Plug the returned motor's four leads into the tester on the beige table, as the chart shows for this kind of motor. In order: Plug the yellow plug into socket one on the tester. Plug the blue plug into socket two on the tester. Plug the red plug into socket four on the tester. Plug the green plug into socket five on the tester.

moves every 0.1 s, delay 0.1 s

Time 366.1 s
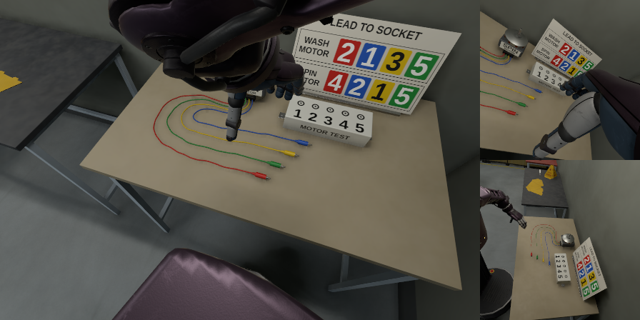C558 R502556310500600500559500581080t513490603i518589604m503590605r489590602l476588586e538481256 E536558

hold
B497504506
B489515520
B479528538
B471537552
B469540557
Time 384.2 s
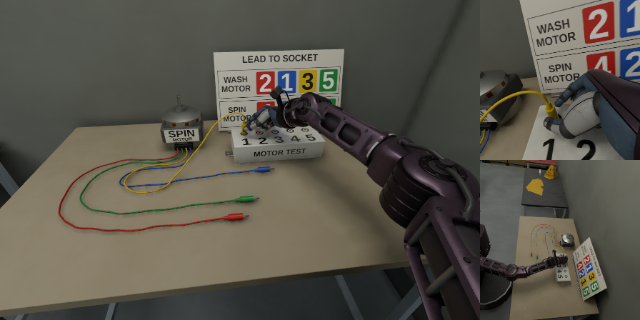C535 R504572400423563506509501600017t514519604i513560605m505537557r491535550l482533545e559550311 E499535

R511489492501497476500m500500504r500500503
R512490487501497470500m500501503l500499503
R511493482501497466500m500500502r500500502l500500501e499463494
R508497479500497466500r500499502l500500501e496464493
R503501477500496466500t499500500m500500501
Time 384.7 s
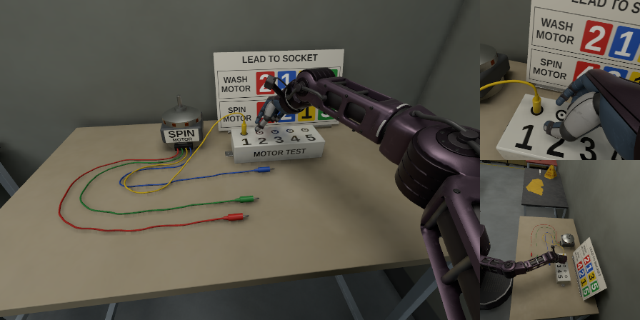C535 R510570395457590505504497600017t513519604i513560605m505536562r491535554l482533549e558535308 E499535

R499505476500496466500
R496508476500496466500
R495510476501496466500
R493511477501496466500
R492513478500496466500
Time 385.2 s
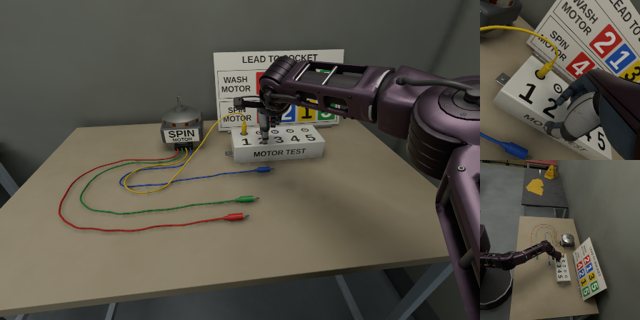C535 R512573383513599505495496600017t513519604i513560605m505537562r491534555l482533550e550523306 E499535

R492515479500497466500
R493517481500497468500
R494515485500498476500
R495513490500499486500
R498508494500499494500
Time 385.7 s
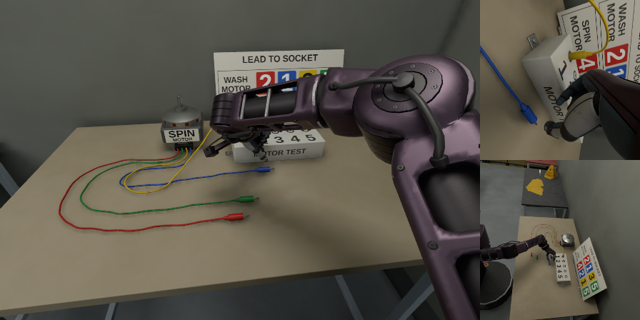C535 R510581375560580507489500599017t513519604i513560605m505537562r491534555l482533550e536522307 E499535

hold
hold
hold
R499506500
R499512500
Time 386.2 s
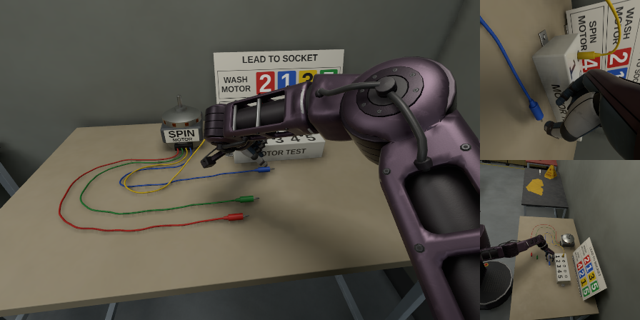C535 R510582374561579507488500599017t513519604i513560605m505537562r491534555l482533550e535523307 E499535

R499517500
R499518500
R499515499500501500500
R500509499
R500503499
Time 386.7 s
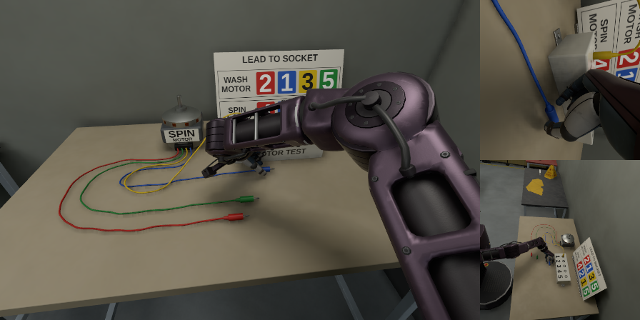C535 R510590374561579506489500599017t513519604i513560605m505537562r491534555l482533550e534527309 E499535

hold
hold
Rt500504500i500495500
hold
hold
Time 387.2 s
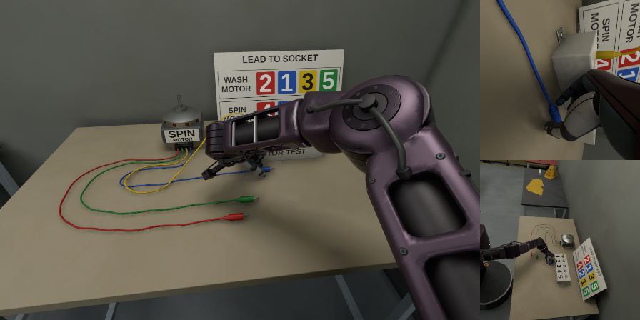C535 R510590375561579507489500599013t512522604i512558606m505537562r491534555l482533550e534527309 E499535

Rt500503501i500494500
Rt501503501i501494500
Rt501503500i501493500
Rt501506500i501492500
Rt500506500i501492500
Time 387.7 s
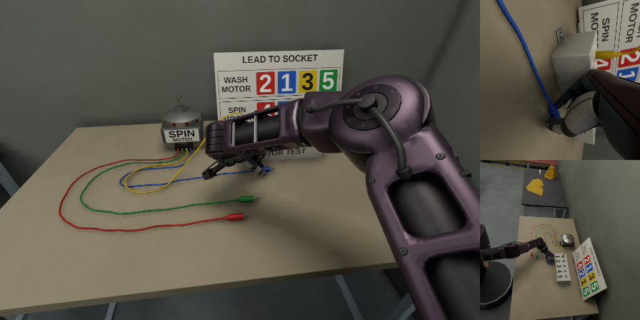C535 R510590375561579507489500599005t513527605i513553607m505537562r491534555l482533550e534527309 E499535

Rt500505500i501491499
Rt500502499i501490498
Rt501505498i502489497m500500499
Rt501510496i502486495m500500497r500500498l501500498
Rt502514496i503484494
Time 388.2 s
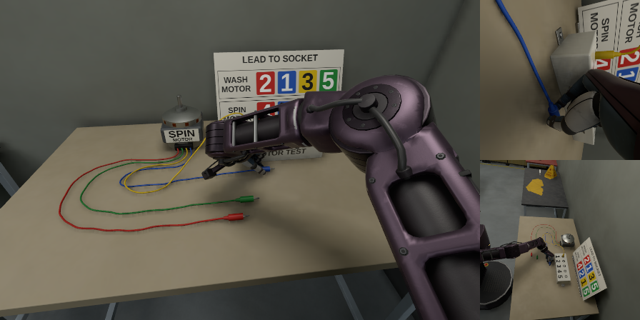C535 R510590375561579507489500599003t513528604i513550607m505537561r491534555l482533549e534527309 E499535

Rm500500497r500500497
R499499498t501513496m500500497l501500498
R499495498r500500498
R500489499500500504500m500500497r500500498l500500498
R501483501501502511500t501509497i502488496r500500498l500500498
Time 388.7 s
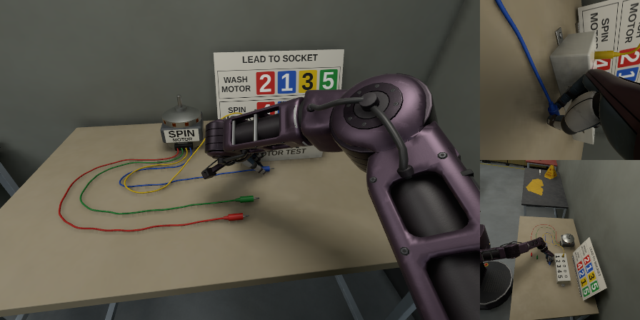C535 R510587374558581507489499599002t513528605i514549606m505537556r492534551l482533546e535526309 E499535

R503478503501503520500t501506498i501491497m500500497r500500498
R505474506501504528500m500500499r500501499l500501499e541496495
R507471510501504533500t501508498i500492498e546501495
R508472513501505534500m500500501
R508474516501505534500t501510497i501491497r500501499
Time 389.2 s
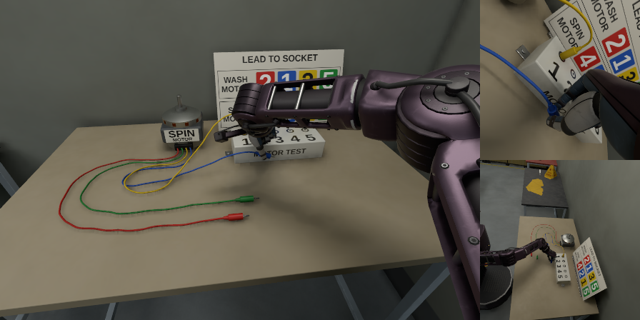C535 R511577378518598505497495600003t513527605i513550607m505537555r492534550l482534545e553524306 E499535

R508477519501505534500t501508498i501492497r500501500
R509480521501505534500i501491497
R508482523502505534500
R506485523502505534500t501510497i501490497
R505487525501505534500t501511497i502489497m500500499r500500499
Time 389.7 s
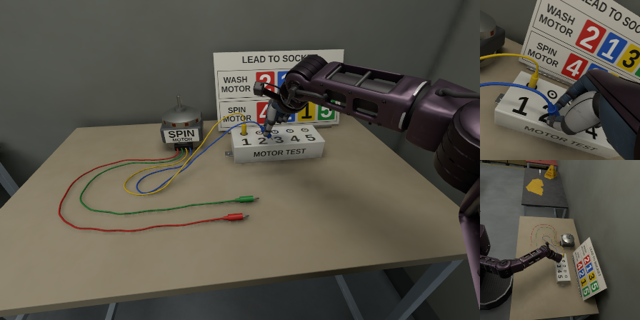C535 R514566391456589508510496599003t513527605i513549606m505537556r492535550l482534545e565533305 E499535

R503491526501505534500t501512496i502488496m500501498r500501498l500501499
R499496527502505534500t501513496i502487495
R496503523502504528500t502514496i502485495m500501498l500501499
R495510515501503518500t502512496i502487495
R494511507501501508500t502511497i502488496r500500499l500500499
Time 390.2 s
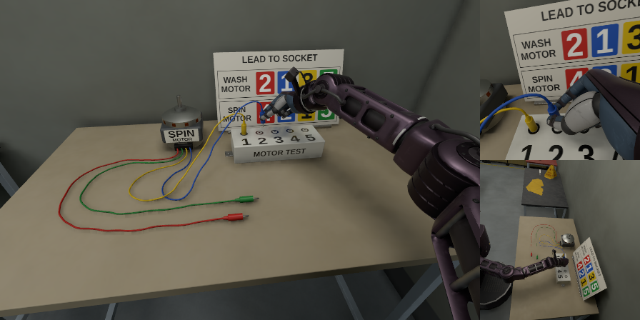C535 R512566401423563513517501599003t513528605i513549606m505538553r492536548l482535543e564547309 E499535

Rt501507498i501492497
Rt501507498i501493498m500499501r500499501l500499501
Rt501508498m500499502
Rr500499502l501499502
R499500499500500500500
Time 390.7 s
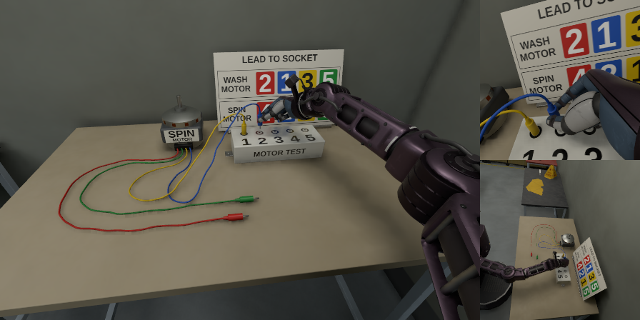C535 R512567402422561514517500599003t513528605i513550606m506537555r492535549l482534544e563549309 E499535

R500503499499500503500
R500505499499500506500
R500507499
R500506499
R499505499
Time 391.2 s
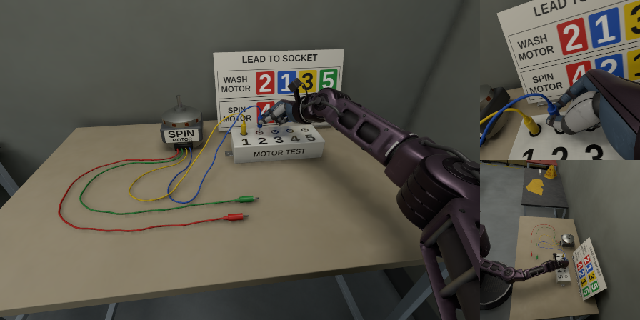C535 R512570402419557513517502598003t513528605i513550606m506537555r492535549l482534545e564552309 E499535

R499504499
hold
hold
R499500499
hold
hold
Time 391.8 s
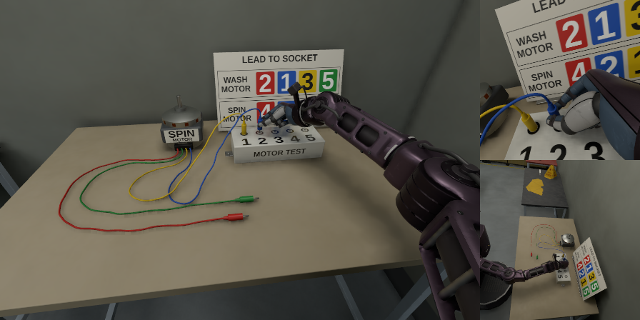C535 R512571402419557513517502599003t513528605i513550606m506537555r492535549l482534545e564552309 E499535

Rt501512496i502488496m500500501
R499501498t502517494i503482493
R498502498m500500499r499501499l500501499
R498504498t502517494i503482493m500500498
R498506499t502520492i504479491r500501498
R499509499t503524490i505476489m500501498l500500499
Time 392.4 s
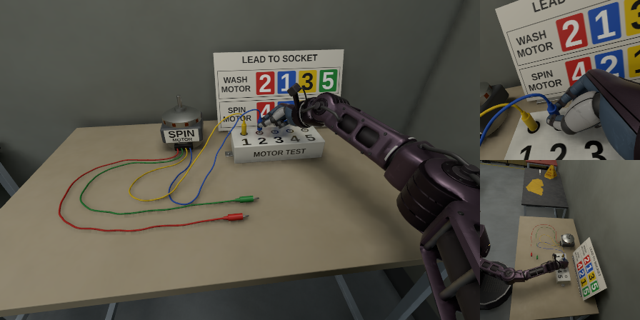C535 R512571402418556513517502599002t513528605i513549606m506537554r491536549l482535544e564553309 E499535

R499511499t503526488i506473487
R499512499t503529486i506470484
R499514499t503531484i507467482
R498515499t503532483i508466480
R498514500t502532483i507466480
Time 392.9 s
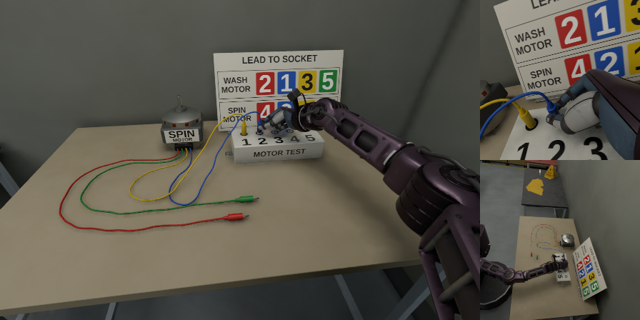C535 R512574402418556514517501598001t516530604i514550606m506538553r492536547l482535543e565555310 E499535

Rt501531484i507465479
R498509499
hold
hold
R498504499t500517493i503480492
R498500499t500499500i500499500
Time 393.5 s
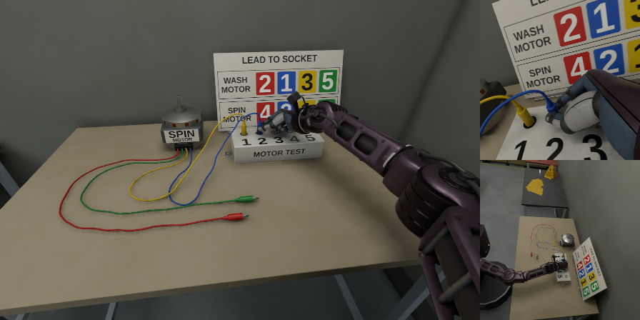C535 R512575402418556514517501598002t516530604i514550606m506538553r492536547l482535543e565555309 E499535

R499499499t500498500i500502500
R500499499t500496500i499504500
R504496498t499490500i499510499m500500502r500500501l500500501
R509492496500500499500t498488500i499511498m500499506r500499504l500499503
R512488491500499493500t497494500i499507499m500499504r500499503
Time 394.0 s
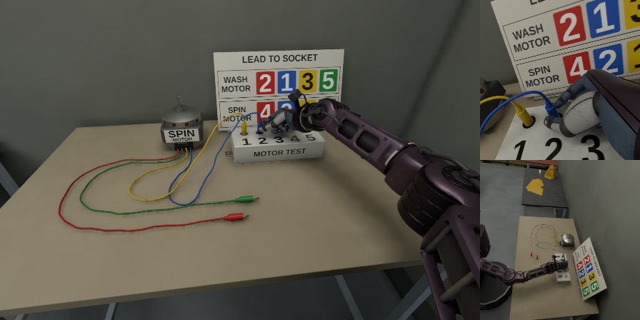C535 R515573401419557513517502599018t515518604i513560605m506537556r492535550l482534545e566554308 E499535

R511487483500498485500i500501499m500499506r500497504l501499505
R503488471500497477500r500498503e520465487
R496491459499496472500m500500504r500499503l500499503e519457484
R488495453499495469500i500499500e511456485
R484499453499495469500r500500501l500500501e501460489
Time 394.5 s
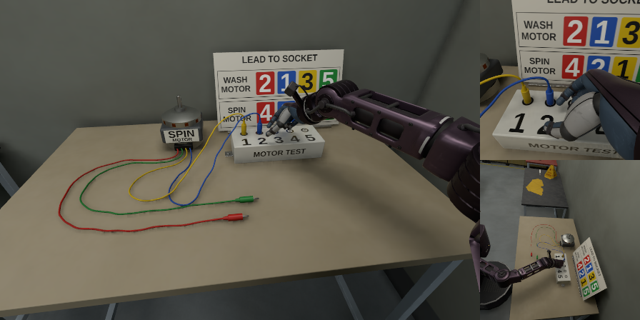C535 R515570387445583509512497599017t513519604i513560605m506537561r492533554l482533549e574537302 E499535

R480502455499495468500r500500501
R478504456499495468500
R476505456499495468500r500501501
R475505455499495469500
R475506456499495468500
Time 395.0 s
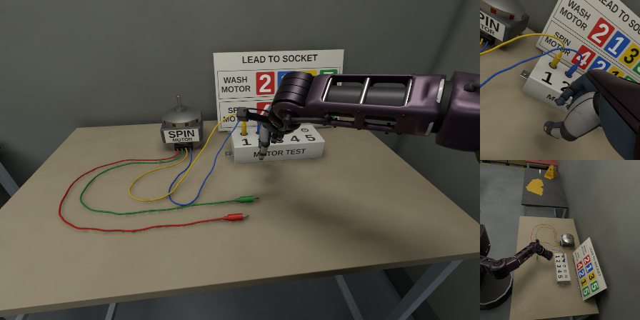C535 R507573365494600506501494600017t513519604i513560605m506537562r492534555l482533550e566521301 E499535

R475508456498495468500e450468499
R474510457498496468500e439466495
R473511457499496469500e429466489
R474513457499495469500e425475487
R476514460499496471500e432490490
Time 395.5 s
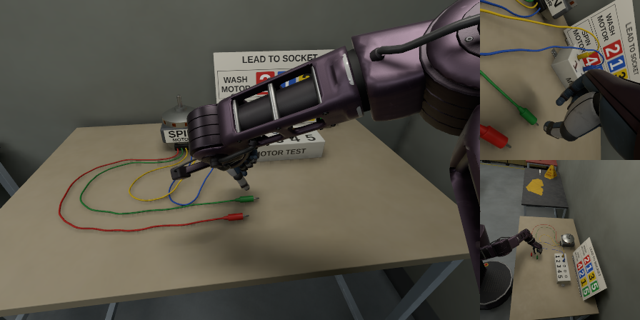C535 R497577344546589507491497600017t513519604i513560605m506537562r492534555l482533550e536506297 E499535

R481514469499497480500e452501495
R487513479499499490500e471504498
R494508490
hold
hold
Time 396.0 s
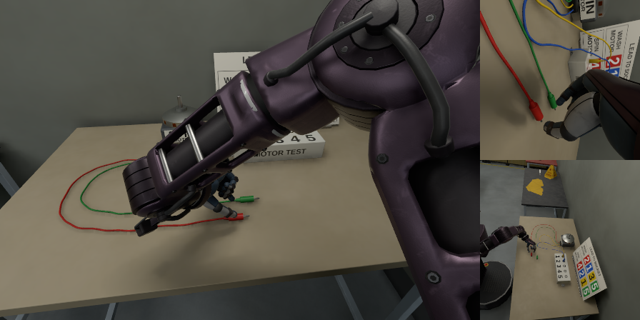C535 R492582335561579507488500599017t513519604i513560605m506537562r492534555l482533550e522506296 E499535

hold
hold
R500505499
R500511499500499500500
R500517499
R500518500
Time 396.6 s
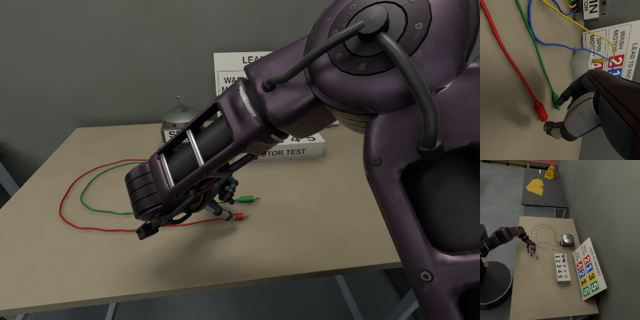C535 R492586335561579507488500599017t513519604i513560605m506537562r492534555l482533550e521508297 E499535

R500514500e498510507
R499509499e500508505
R499504499
hold
hold
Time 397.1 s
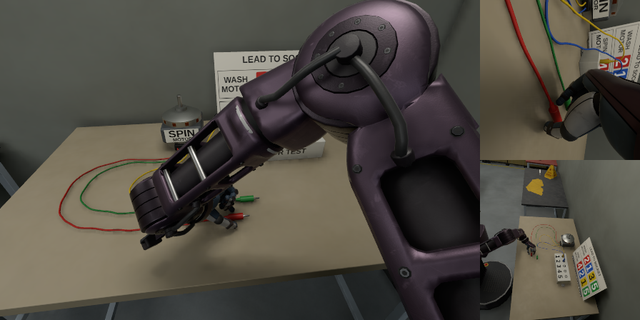C535 R492590335561579507488500599017t512519604i513560605m506537562r492534555l482533550e520511299 E499535

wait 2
R500501499
hold
Rt500501500
Rt501507499i501494499r500500499l500500499
Rt501512497i501488497m500500497r500500497l500500498
Rt502514497i502486497
Rt501508498i501492498l501500498
R500500500t501504500i501497500m500500497r500500498l501501498
R500499500t501504499i501495499r500500498
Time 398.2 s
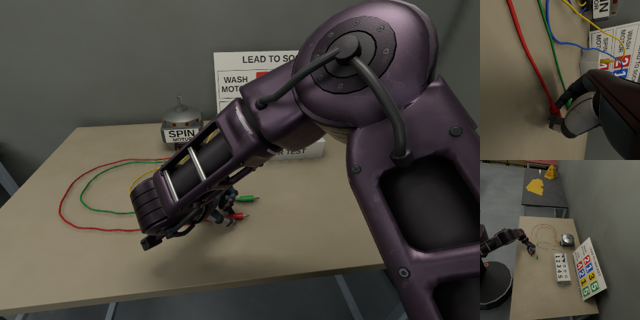C535 R492590334561579507488500599003t513528603i514551603m506537558r492534552l483533547e520511299 E499535

R500496500t500503499i500497499m500500497r500500498l500500498
R501491500500500501500i500498500m500500497r500500498l500500498
R504481504501502507500t500499501i500502501r500500498e521491499
R509473510502503515500t500500501i500500501r499501499e537487498
R519469523503505522500i500498500m500500501e556490499
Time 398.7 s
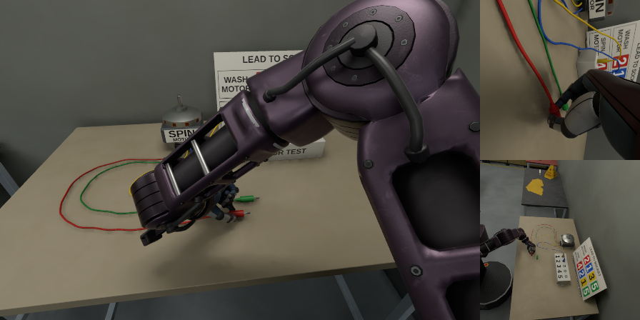C535 R493585336557582507489499599005t513527603i514552604m506537554r492534549l482534545e528508299 E499535

R527469533503506527500t500503500
R532473540503507530500t500504499i500496499
R533476543503507531500t500505499i500496499r500501500
R533481543503507530500t500502501i500499501m499500507r500499506l500499505
R533484545504507530500
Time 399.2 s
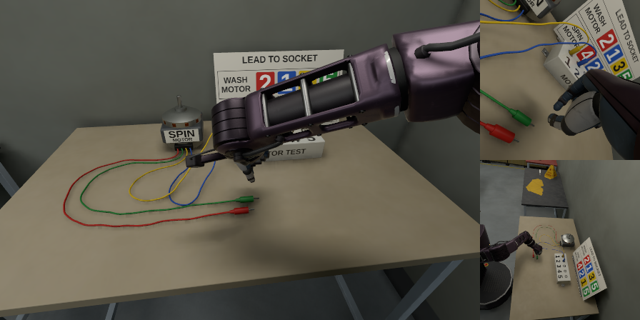C535 R505573353513599507502492600000t513531603i514548604m506537556r491535549l482534545e560511297 E499535

R526489536503506524500t500501501i500499501
R513494518502503513500t500503500i500496500m500500502
Rt500504500i500496500
Rt500504500i501496500
R499500499t500503500i501496500
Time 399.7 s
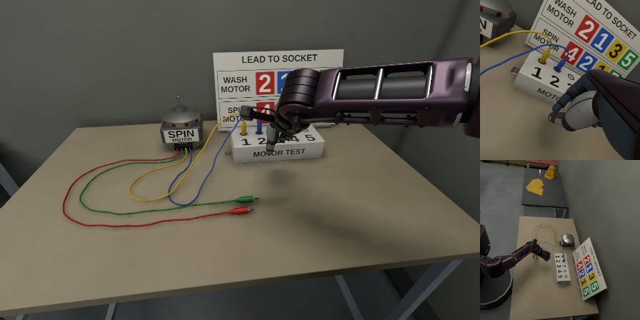C535 R513569365486599511511491599000t513534604i514546606m505537562r491534555l482533550e570517296 E499535

Rt500504499i501495499m500500499
R501498497500500498500
R503493490499498493500t500497499i500502499
R501492480499496486500t500488500i499511500m500500501
R491497467498494477500t500485500i499515500m500500501
